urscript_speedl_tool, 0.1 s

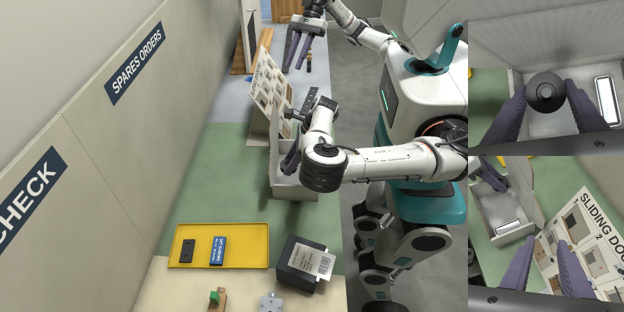R 142 569 1049, -43 78 -45, -72 0 69, 34. L 81 774 735, -40 91 7, 18 0 98, 56. Base. Camera 891, -10 69 72, 99 14 0

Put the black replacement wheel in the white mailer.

speedl(in_tool([0.000, 0.000, 0.000, 0.00, 0.00, 0.00]), a=5) # right
rq_move(188) # right
speedl(in_tool([-0.022, 0.003, 0.141, 0.00, 0.00, 0.00]), a=5) # left
rq_move(155) # left
set_base([0.000, 0.000, 0.00])
